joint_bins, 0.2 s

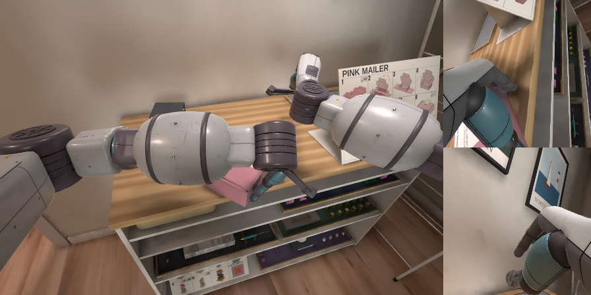R joints 99 42 -76 96 -15 -65 105, 981 -204 204, 82 -1 -57, 53 -36 77, 14, tips 21 34 153, 23 83 155, 9 54 93. L joints 102 24 -85 116 38 -86 51, 648 -101 27, 13 23 -96, -82 57 3, 119, tips 22 17 150, 30 -128 154, 6 -134 153. Torso joints 411. Base. Head 4 41. Camera 229 6 511, 75 5 -66, 7 -100 0

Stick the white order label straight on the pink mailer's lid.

128 128 128 128 128 128 128 32 128 128 128 128 128 128 128 128 128 128 135 130 128 129 132 123 255 128 128 128 128 128 128 128 128 128 128 128 128 128 128 128
